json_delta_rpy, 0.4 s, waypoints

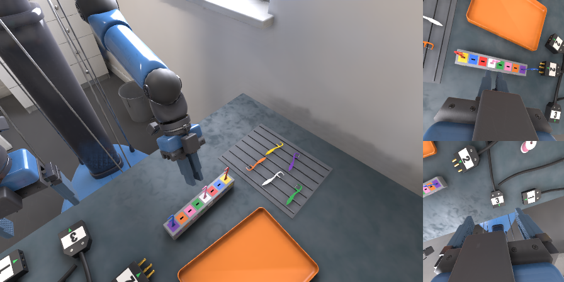R 511 -46 178, 0 0 -100, 0 -100 0, 94. L 542 233 77, 53 -4 -84, 19 -97 17, 14. Camera 806 119 547, -55 35 -76, 55 84 -1

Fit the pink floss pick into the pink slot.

{"right": {"position": {"x": 0.0, "y": 0.1, "z": 0.0}}, "left": {"position": {"x": 24.7, "y": 5.4, "z": -26.5}}}
